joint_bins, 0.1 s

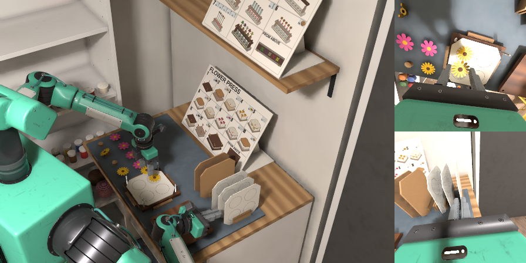R joints 23 34 -63 111 -40 -81 -93, 586 -194 108, 92 -29 -26, -30 -96 0, 6. L joints 81 32 -105 91 81 -71 48, 604 155 91, 0 0 -100, -23 -97 0, 45. Torso joints 769. Base. Camera -283 -822 1366, 59 49 -64, 64 -77 0

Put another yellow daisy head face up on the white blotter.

128 128 128 128 128 128 128 18 126 119 129 123 127 128 132 97 128 128 128 128
